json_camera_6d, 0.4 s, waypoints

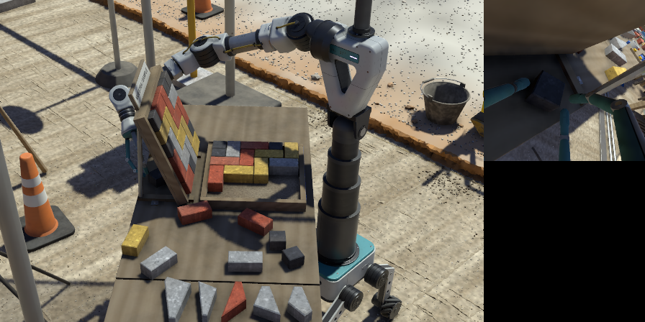R -328 38 2356, 35 91 -24, -80 16 -57, 54, tips 0 -69 200, 13 8 200, -13 8 200. Base. Camera 2288, 0 -82 -58
{"arm": {"position": [-0.328, 0.038, 2.356], "rotation": [0.481, -0.395, -0.783, -0.805, 0.155, -0.573], "gripper": 0.054, "thumb": [0.000, -0.069, 0.200], "index": [0.013, 0.008, 0.200], "middle": [-0.013, 0.008, 0.200]}, "base": [0.000, 0.000, 0.000]}

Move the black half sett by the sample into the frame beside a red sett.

{"arm": {"position": [-0.319, 0.061, 2.357], "rotation": [0.393, -0.351, -0.850, -0.828, 0.266, -0.493], "gripper": 0.054, "thumb": [0.000, -0.070, 0.200], "index": [0.013, 0.008, 0.200], "middle": [-0.013, 0.008, 0.200]}, "base": [0.000, 0.000, 0.000]}
